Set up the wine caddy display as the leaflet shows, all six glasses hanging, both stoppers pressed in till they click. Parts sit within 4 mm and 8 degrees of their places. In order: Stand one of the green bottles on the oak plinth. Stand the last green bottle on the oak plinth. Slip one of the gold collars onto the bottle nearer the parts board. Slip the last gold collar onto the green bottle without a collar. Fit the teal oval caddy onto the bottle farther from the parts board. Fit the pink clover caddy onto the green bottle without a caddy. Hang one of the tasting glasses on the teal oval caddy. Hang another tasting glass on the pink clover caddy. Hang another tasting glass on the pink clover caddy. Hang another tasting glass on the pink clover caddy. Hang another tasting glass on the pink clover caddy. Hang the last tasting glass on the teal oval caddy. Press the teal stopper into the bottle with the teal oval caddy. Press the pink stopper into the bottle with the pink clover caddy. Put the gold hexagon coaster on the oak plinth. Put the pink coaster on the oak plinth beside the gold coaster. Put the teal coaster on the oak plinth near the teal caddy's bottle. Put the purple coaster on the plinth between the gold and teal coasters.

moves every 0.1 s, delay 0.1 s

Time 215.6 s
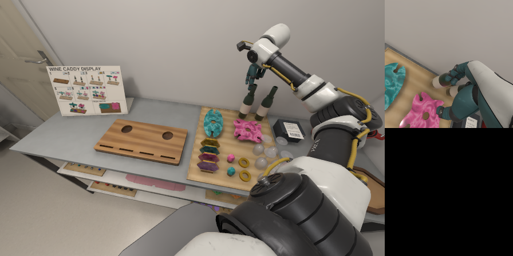C547 R577583401500599487529513595056t515512624i524582625m506582625r490540566l479539559e597558311 E465545

R555501520504508495500
R555502521504504498500
R555504520505501500500
R548506516505498501500
R542508512506497501500
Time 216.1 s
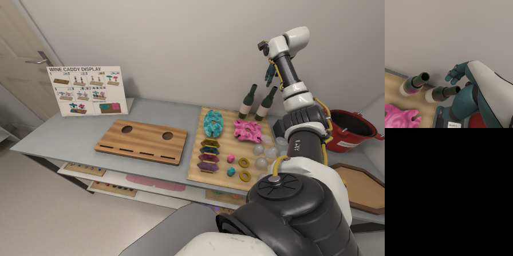C547 R604584411502600493539506592056t515512624i524582625m506582625r490540566l479539559e586569320 E465545

R533508508505497501500
R525507505504498500500
R513504502503499500500
R505501499
hold
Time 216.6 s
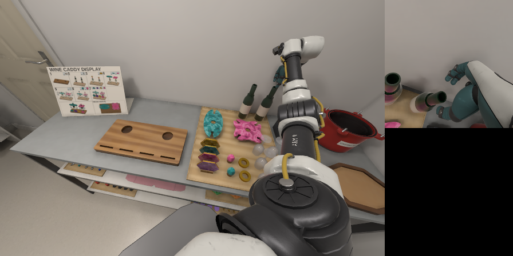C547 R619588416499600499535501594056t515512624i524582625m506582625r490540566l479539559e581567324 E465545

hold
hold
hold
R499510496
R498522495
